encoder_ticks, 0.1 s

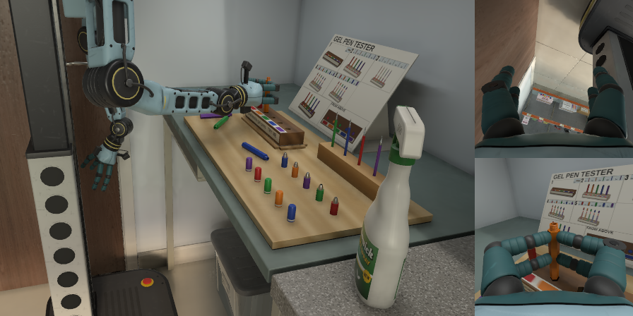R joints -10 21 -28 98 11 11 92, 500 -73 1042, 87 50 1, 50 -87 0, 5, tips 19 -10 108, 19 11 108, -19 11 108, -19 -10 108. L joints -13 22 -51 45 -147 49 -46, -20 283 642, -51 8 -86, 27 -93 -25, 112, tips 19 66 131, 19 -66 131, -19 -66 131, -19 66 131. Torso joints 898. Base. Camera 15 -1149 1323, 32 86 -40, 94 -32 5
1932,2284,1732,3162,2178,2176,3092,5,19,-10,108,19,11,108,-19,11,108,-19,-10,108,1905,2293,1472,2555,375,2602,1527,112,19,66,131,19,-66,131,-19,-66,131,-19,66,131,898,0,0,2048

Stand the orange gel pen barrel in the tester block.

1933,2277,1733,3144,2152,2189,3112,0,19,-3,103,19,0,99,-19,0,99,-19,1,99,1906,2293,1472,2553,375,2601,1526,112,19,66,131,19,-66,131,-19,-66,131,-19,66,131,898,0,0,2048
